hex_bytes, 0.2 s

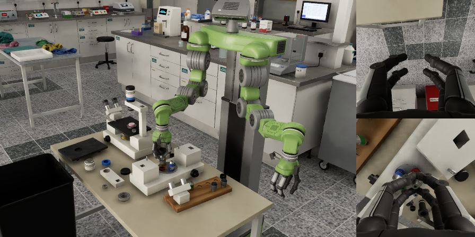R -67 841 1489, -1 100 0, -99 -1 11, 0, tips 19 -4 146, 18 5 146, -18 4 146, -18 -5 145. L 437 799 1153, 0 100 0, 84 0 53, 35, tips 18 25 147, 18 -25 147, -18 -25 147, -18 25 147. Base. Camera 976, 1 39 92, 100 -2 0

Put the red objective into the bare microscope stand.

8088008298017FE6BFFFF800800800800800800800800800800800800800800800800800800B93800800800800800800800800800800800800800800800
